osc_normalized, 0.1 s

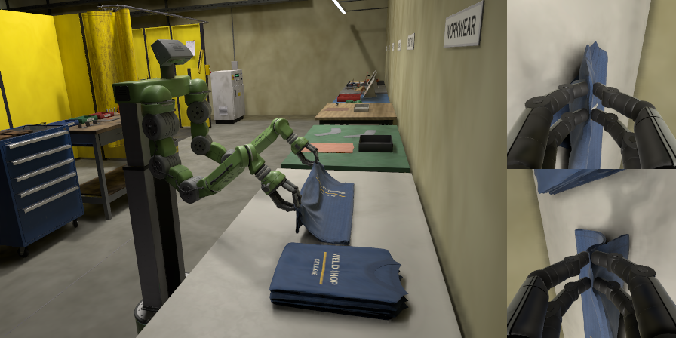R 650 -309 934, 71 -1 -71, -71 2 -71, 0, tips 18 -8 147, 18 7 146, -18 8 147, -18 -7 148. L 652 288 934, 71 -1 -70, 70 -1 71, 0, tips 18 7 146, 18 -10 146, -18 -10 146, -18 6 147. Base. Camera 874 -1580 1448, -27 92 -28, 96 27 -5

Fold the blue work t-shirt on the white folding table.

[-0.049, 0.002, -0.016, 0.000, 0.000, 0.007, 1.00, 0.000, 0.000, 0.000, 0.000, 0.000, 0.000, 0.000, 0.000, 0.000, 0.000, 0.000, 0.000, -0.043, 0.000, -0.018, 0.000, 0.000, 0.000, 1.00, 0.000, 0.000, 0.000, 0.000, 0.000, 0.000, 0.000, 0.000, 0.000, 0.000, 0.000, 0.000, 0.000, 0.000, 0.000]
